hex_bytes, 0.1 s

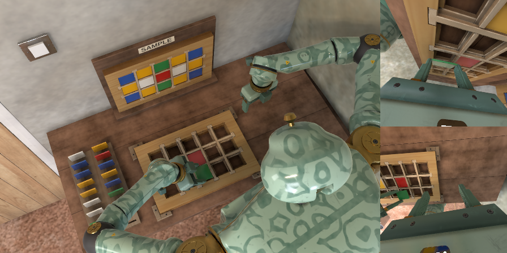R 195 1159 624, -1 100 0, 84 1 54, 72. L 2 1323 428, 56 80 24, -40 1 92, 55. Base. Camera 1384, -2 91 42, 100 2 0

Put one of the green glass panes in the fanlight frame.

8008008008008008005888017F8806800800800977800800800
